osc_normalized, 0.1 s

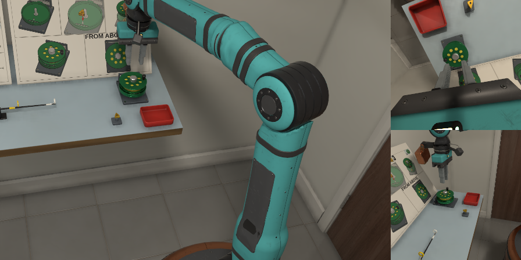R 533 413 129, 0 0 -100, -35 94 0, 27. Camera -626 282 1030, 71 -6 -70, 8 -98 16

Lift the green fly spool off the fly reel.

[-0.001, 0.004, 0.000, -0.008, -0.006, 0.012, 0.51]
